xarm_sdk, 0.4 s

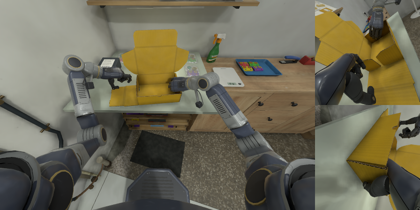R 600 -106 25, 70 -9 -71, 0 99 -13, 5, tips 15 43 122, 21 63 124, 4 63 124, -12 63 122, -28 64 109. L 564 200 74, 20 -20 -96, -40 88 -27, 33, tips 15 -14 109, 15 -80 111, 6 -43 74, -10 -40 66, -21 -39 60. Base. Camera 107 2 506, 60 1 -80, 2 -100 0
right.set_servo_cartesian([600.5, -106.3, 25.1, -169.8, 44.2, -173.0])
right.set_gripper_position(42)
right.move_thumb(15.0, 43.4, 122.2)
right.move_index(21.4, 62.8, 124.2)
right.move_middle(4.5, 63.5, 123.9)
right.move_ring(-11.9, 62.8, 121.8)
right.move_little(-27.7, 63.7, 109.4)
left.set_servo_cartesian([563.6, 200.0, 74.0, -164.3, 5.3, -154.2])
left.set_gripper_position(293)
left.move_thumb(15.1, -13.8, 109.5)
left.move_index(15.1, -80.5, 110.7)
left.move_middle(6.0, -43.4, 74.1)
left.move_ring(-10.2, -40.3, 66.1)
left.move_little(-21.2, -39.3, 59.7)
base.move(0.0, 0.0, 0.0)

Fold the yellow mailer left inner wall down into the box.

right.set_servo_cartesian([602.8, -107.0, 21.3, -170.6, 45.7, -173.6])
right.set_gripper_position(0)
right.move_thumb(19.1, 68.9, 108.0)
right.move_index(19.9, 49.3, 119.3)
right.move_middle(4.7, 58.2, 121.4)
right.move_ring(-12.1, 58.6, 120.4)
right.move_little(-28.2, 62.9, 109.4)
left.set_servo_cartesian([565.2, 277.7, 42.1, -172.7, 7.6, -151.7])
left.move_thumb(15.0, -13.7, 109.5)
left.move_index(15.0, -80.6, 110.7)
left.move_middle(6.0, -43.4, 74.2)
left.move_little(-20.9, -38.9, 59.4)
base.move(0.0, 0.1, 0.0)
